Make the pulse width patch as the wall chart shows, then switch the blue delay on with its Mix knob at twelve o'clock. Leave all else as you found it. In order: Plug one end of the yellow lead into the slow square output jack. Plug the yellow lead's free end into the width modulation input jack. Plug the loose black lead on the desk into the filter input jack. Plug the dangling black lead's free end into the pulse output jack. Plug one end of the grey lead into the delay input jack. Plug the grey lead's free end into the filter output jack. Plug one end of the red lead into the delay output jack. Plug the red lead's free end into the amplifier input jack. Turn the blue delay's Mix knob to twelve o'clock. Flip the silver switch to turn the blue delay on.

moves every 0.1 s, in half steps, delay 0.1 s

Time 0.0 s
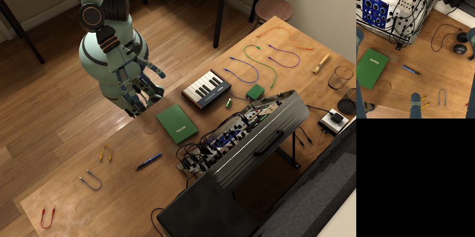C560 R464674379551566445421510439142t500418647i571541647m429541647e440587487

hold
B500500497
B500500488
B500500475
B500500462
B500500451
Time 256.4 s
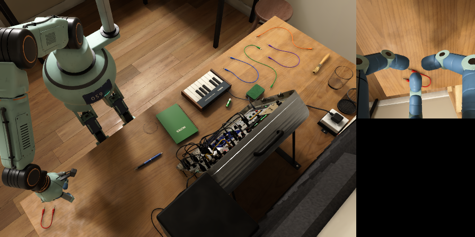C560 R383745314507599508498508400020t500482632i515509632m484509632e385629374

R416526458507490510500
R431532466506492508500
R451536476505494505500
R475542487501496504500
R491546495
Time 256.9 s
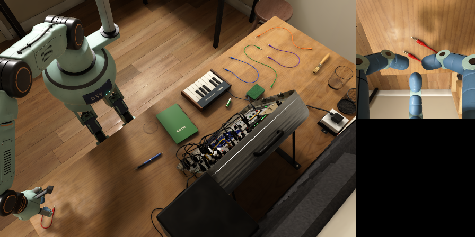C560 R364754305500599515505515401020t500482632i516509632m484509632e378644366

R498544499
R500536500
R502522501
hold
hold
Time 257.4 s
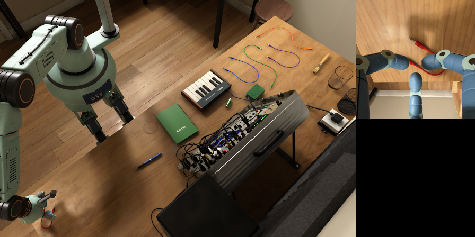C560 R363763305499599514505514401020t500482632i516509632m484509632e378649364

hold
R506512502
R512526503500498500500
R513532504
R512528503500498500500
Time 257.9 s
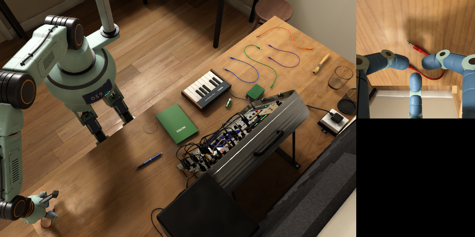C560 R365767305499599514506514401020t500482632i516509632m484509632e379651364

R508524502
R504520501
R500512500
hold
hold
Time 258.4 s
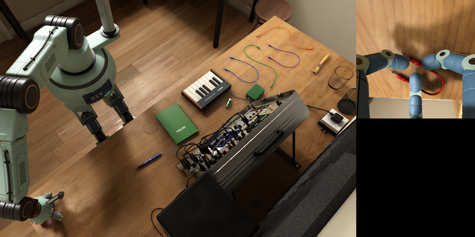C560 R366772306499599514506514401020t500482632i516509632m484509632e379654363

hold
R500502500
R500506500
R500510500
R500510500
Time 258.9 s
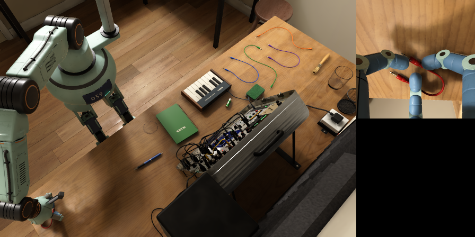C560 R366773306499599514506514401020t500482632i516509632m484509632e379655362

R500510500
R500512500
R500500500t500500501
hold
hold
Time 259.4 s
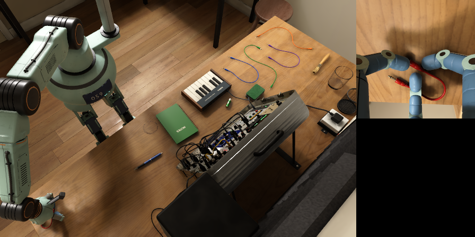C560 R366774306499599514506514401020t500482632i516509632m484509632e379655362

hold
hold
hold
Rt500503501i497499500m503498500
R500502500t500504500i496498500m504498500
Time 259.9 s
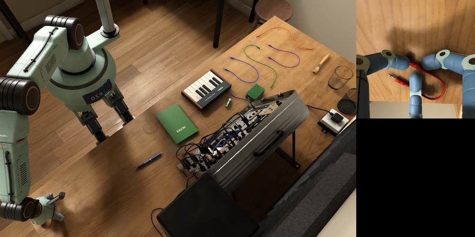C560 R366774306499599514506514401020t500482632i516509632m484509632e379655362

R500504500t500504500m504497500
Rt500499500i496497500m504497500
Ri496498500m504497500
R501506498i496498500m504498500
R501506498i496498500m505498500
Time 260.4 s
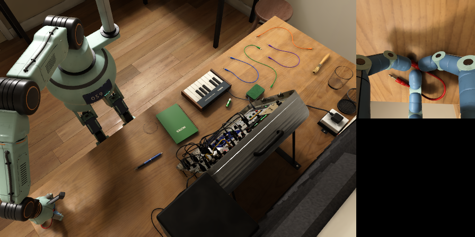C560 R366774306499599514506514401010t500484631i510506633m490505633e379655362

Ri501500500m505498500
Rt500502499i495498496m504498496
R500506500t500504499i494497495m505497495
Rt500503500i495498497m504498496
Ri495497497m505498496
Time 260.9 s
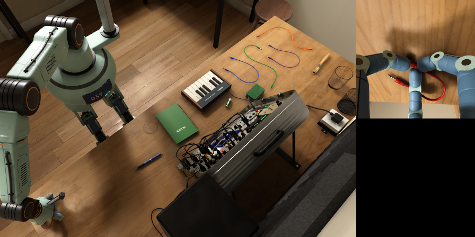C560 R366774306499599514506514401009t500484631i510506632m491505633e379656362

Rt500503500i494496496m506497495
hold
Rt500504499i493495495m507496494
Ri492495494m508496493
hold
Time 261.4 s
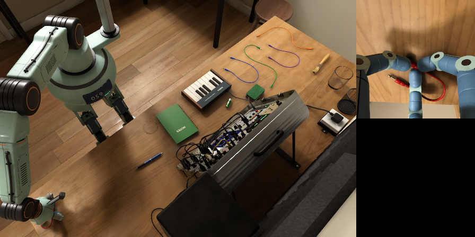C560 R366774306499599514506514401009t500484631i510506632m491505633e379656362

Rt500505498i491494493m509495492
R500502500
R500490500t500506498i489493492m511494491
R499476498
R498466499t500508496i488493491m512494490
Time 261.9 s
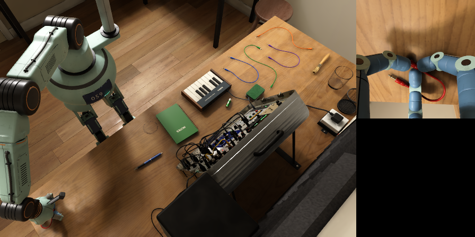C560 R366773306499599514506514401008t500484632i509505632m491504633e379654363

R499462502
R500464500t500509494i487493489m513494489
R500472500t500507495i489494491m511494491
R500486500t500506496i491495493m509495493
hold
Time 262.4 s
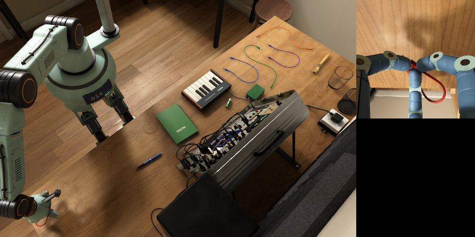C560 R366764306499599514506514401008t500484632i509505632m492504632e379648365

hold
Rt500505504
Ri494497496m506497496
hold
Rm506499496
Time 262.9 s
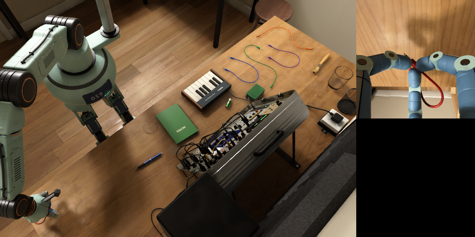C560 R366764306499599514506514401007t500486637i510504633m491503632e379648364

Rt500504500i493498495
hold
Rt500504501i493498496
hold
hold
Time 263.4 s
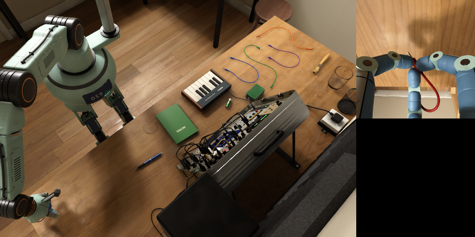C560 R366764306499599514506514401006t500488639i510504633m491503633e379648364

hold
hold
hold
hold
hold
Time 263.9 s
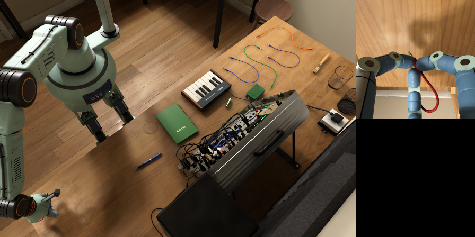C560 R366764306499599514506514401005t500489639i510504633m491503633e379648364

hold
hold
hold
Rt500502500
Rt500503501
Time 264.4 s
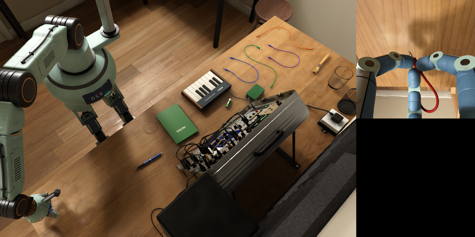C560 R366764306499599514506514401005t500489639i510504633m491503633e379648364

Rm506499496
Rt500503501
Rt500503501
Rt500503501
hold
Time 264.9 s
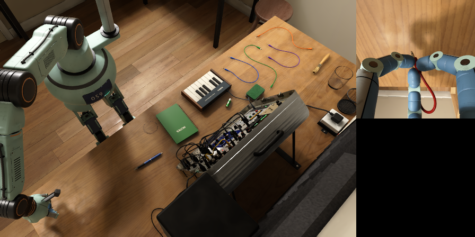C560 R366764306499599514506514401004t500490642i510504633m490503633e379648364

hold
hold
hold
hold
hold
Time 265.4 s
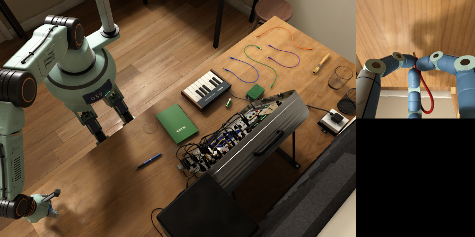C560 R366764306499599514506514401004t500491643i510504633m490503633e379648364

hold
hold
hold
hold
hold
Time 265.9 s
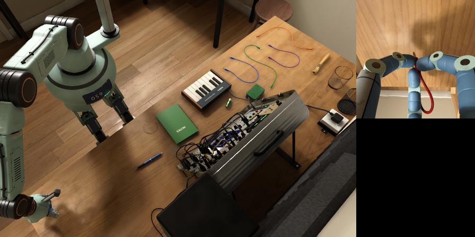C560 R366764306499599514506514401004t500491643i510504633m490503633e379648364

R505478504
R509454507
R513430512500498500500
R520420516502494501500
R533430522505478504500
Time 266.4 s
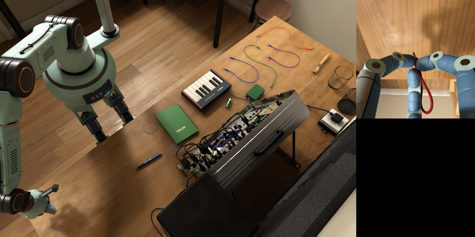C560 R369750308498599514508514401004t500491643i510504633m490503633e382637369

R546450529510460509500
R552474531512452510500
R550490530512448510500
R548498528512448510500
R548498528514448510500
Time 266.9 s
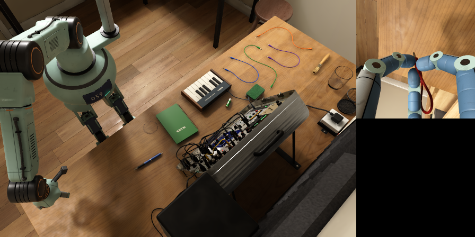C560 R382743317482597519548526416004t500491643i510504633m490503633e394630374

R546496527514450510500
R546498527514448510500
R546498527514448510500
R546496529516450511500
R546496529516450511500
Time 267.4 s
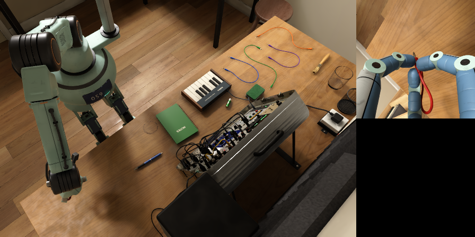C560 R394742324464591519577541451004t500491643i510504633m490503633e406628377

R546498529516450509500
R544498527516450509500
R542498526516450511500
R544498529516450511500
R544498529516450511500
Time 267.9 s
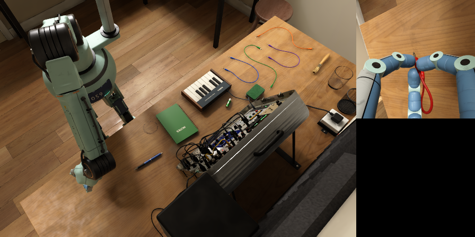C560 R406741332448585510585552499004t500491643i510504633m490503633e417626383

R544498529515450513500
R542498526515452513500
R544498527517450513500
R544498529517450513500
R542496528517452515500
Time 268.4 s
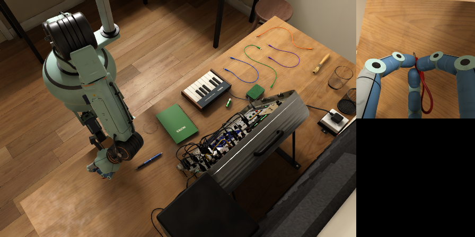C560 R418741339437577495568558545004t500491643i510504633m490503633e428625389

R540496528517452515500
R540498528517452515500
R542498528517452515500
R542498528516452517500
R542498528514454516500
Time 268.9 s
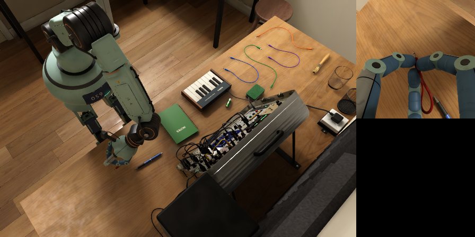C560 R429739346432569476530556577004t500491643i510504633m490503633e437624397

R541498530515452519500
R541498530515452519500
R540498528514452518500
R540498528513452520500
R541498530513454520500
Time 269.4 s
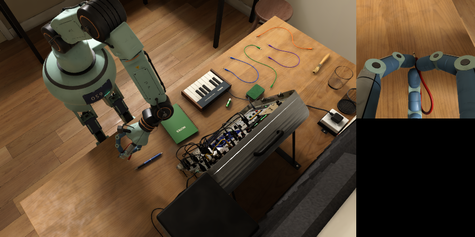C560 R440739353436562454482546587004t500491643i510504633m490503633e445624406

R541498530512454522500
R542498528512454522500
R542498528512452522500
R541496530510452524500
R541496530510454524500
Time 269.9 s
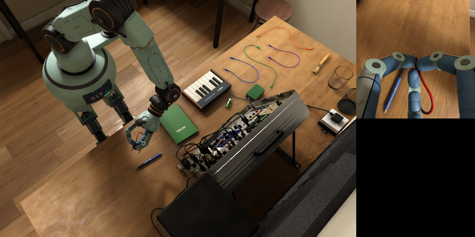C560 R452738361449556434437527572004t500491643i510504633m490503633e451624416

R542498528508454523500
R543498531508454525500
R543498531508454525500
R543498531506454524500
R545498531503454526500
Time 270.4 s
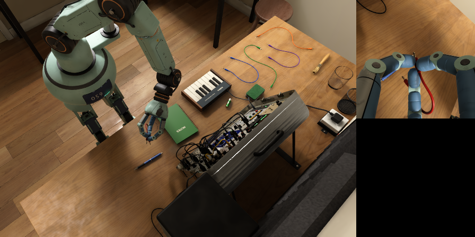C560 R465737369468551420408504539004t500491643i510504633m490503633e455623425

R545498531503452528500
R547496532503452528500
R547496532501454525500
R549496532499454527500
R549496532497454526500
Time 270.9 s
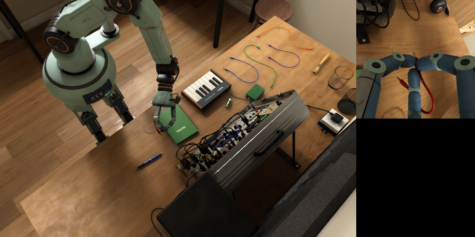C560 R479736377493547412403478496004t500491643i510504633m490503633e458623433

R550496535497454526500
R552498535495454526500
R552498535493454525500
R554496536491454526500
R555498532489456524500
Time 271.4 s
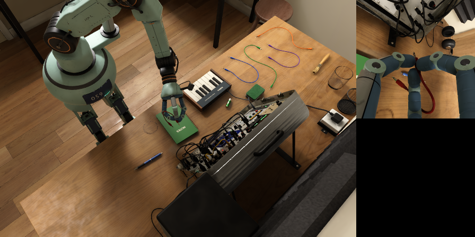C560 R494735387521543412422454459004t500491643i510504633m490503633e459623439

R556504522490460520500
R552514500494470515500
R546522477496484507500
R541530464
R535530462
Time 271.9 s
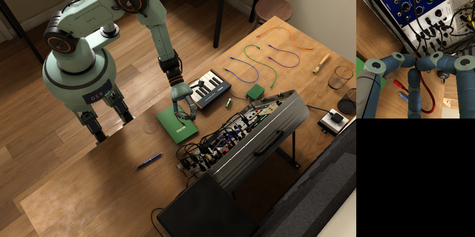C560 R508739385535541416438442446004t500491643i510504633m490503633e463629436

R528526466
R522518475
R512510487
hold
R500500500
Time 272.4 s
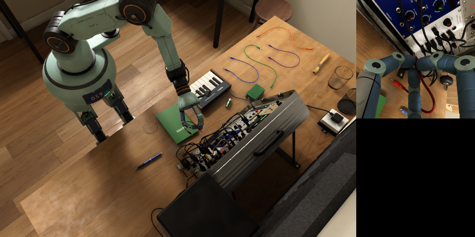C560 R513743380535541416438443446004t500491643i510504633m490503633e465634433

hold
hold
R508506492502498501500
R517514482
R521516477502498501500
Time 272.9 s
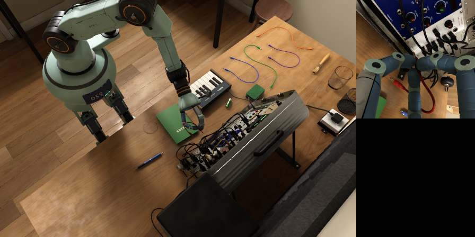C560 R515745378535542416439443445004t500491643i510504633m490503633e466636431

R520514479
R518508480502500501500
R516504482
R516502482
R513502483
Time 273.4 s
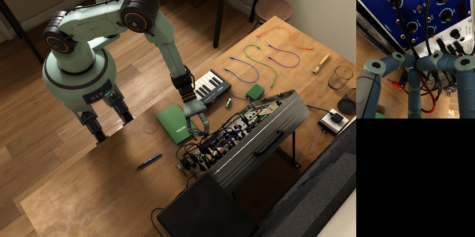C560 R520747372535543417439443445004t500491643i510504633m490503633e466639428

R509500490
hold
hold
hold
hold
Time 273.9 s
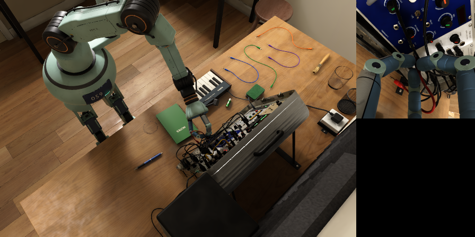C560 R521747371536543417439443444004t500491643i510504633m490503633e466639427

hold
R504502499
R507504496
R510504494
R510504494
R507504496
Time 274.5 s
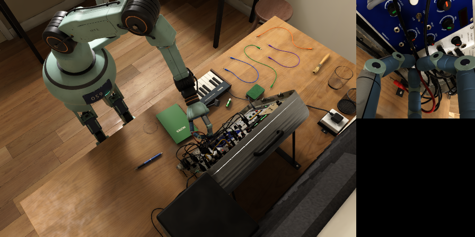C560 R523748370536543417439443444004t500491643i510504633m490503633e467641427

R505504495
R504502495
R500502494
R500504494
R500504494
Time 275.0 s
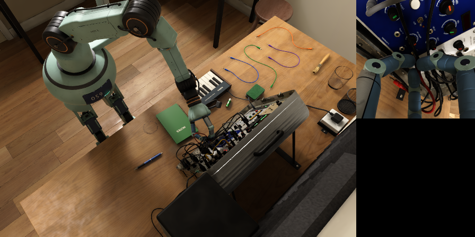C560 R523749369536543417439443444004t500491643i510504633m490503633e467642426

R499504496
R499504496
R503504497
R504502499
R506500500
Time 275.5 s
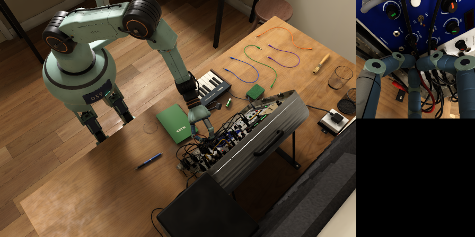C560 R524750368536543417439443444004t500491643i510504633m490503633e468643426

R506502500
R507504498
R508504494
R508506492t500502500
R508506492t500503501
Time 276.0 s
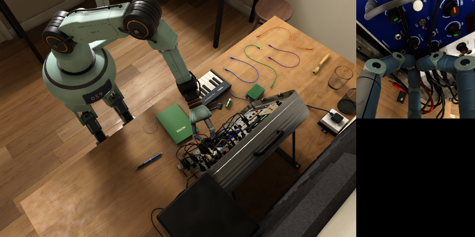C560 R525750367535543417439443445004t500491643i510504632m490503632e468644425

hold
Rt500503501i495498498
Rt500503501
hold
R504502495t500498491i503502500m499503500
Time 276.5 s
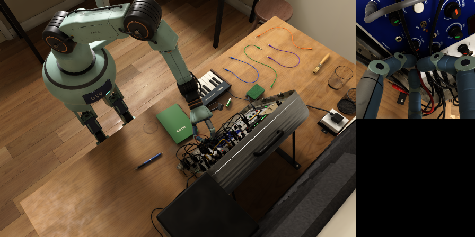C560 R525750367535543417439443445003t500493645i509505633m490504633e468644425

R501502496t500486485i507504500m494505500
R499500498t500482484i508505500m493506500
Rt500489491i508504500m493505500
Rt500499499i506503500m498501500
Rt500504503i503501501
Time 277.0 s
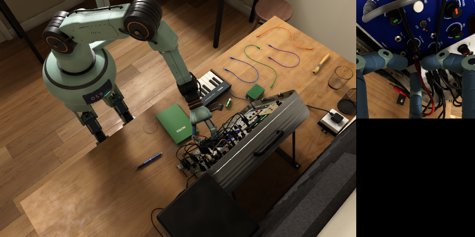C560 R525750367536543417439443444024t500478629i517510632m483510632e468644425

Ri500500501
Rm501499500
Ri498499500
hold
hold
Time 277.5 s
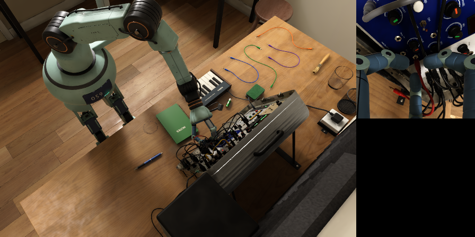C560 R525750367536543417439443444021t500482633i517510632m484509632e468644425

Ri499499500
hold
R500500500502494499500
R501500498507488496500
R499498496510484494500
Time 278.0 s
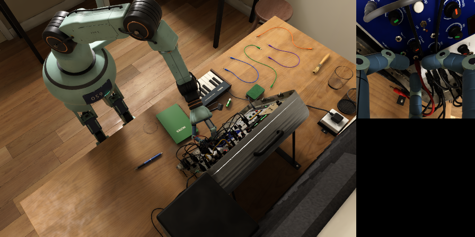C560 R525750367538544419440445442020t500482633i515509632m484509632e467642424

R497498495512480495500
R497498495512478493500
R497500495512480495500
R499500496509486496500i500501501
R499500498505492497500
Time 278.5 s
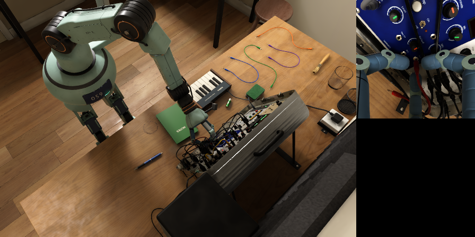C560 R525750366554549432449454427020t500482633i515508632m485509632e462637417

R498500499502496499500
hold
hold
hold
Rt500505500i496498500m504498500
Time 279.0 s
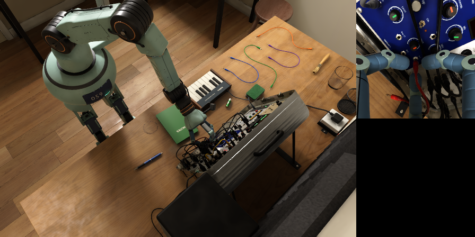C560 R525750366556550434451456425020t500482633i515509633m485509632e461637417

hold
Rt500505500i495497500m504498500
Rt500504500i495497500m504498500
Rt500504500i495497500m504498500
Rt500504500i495498500m504498500
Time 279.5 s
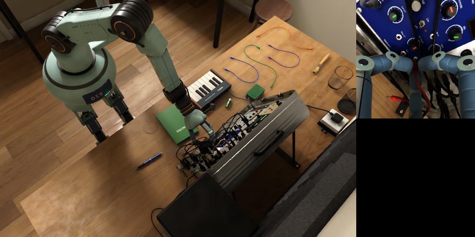C560 R525750366556550434451456425008t500488633i510505633m489506633e461637417

Rt500505500i495497500m499500500
Rt500502498i496498497m504498497
Rt500508494i488493490m512493491
Rt500513490i482490483m519489485
Rt500510493i485492488m515492489
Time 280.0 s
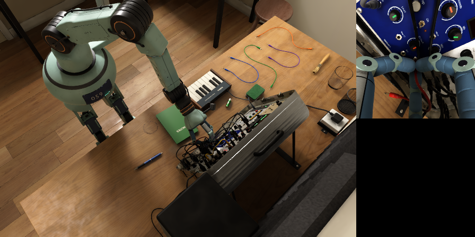C560 R525750366556550434451456425002t500491632i507504633m491505632e461637417

hold
hold
hold
hold
hold
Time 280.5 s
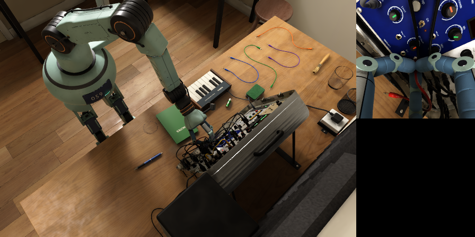C560 R525750366556550434451456425002t500492632i507504633m491505632e461637417

hold
hold
R502502499
hold
Rt500511492i484491486m516491487
Rt500513490i482490483m518490485
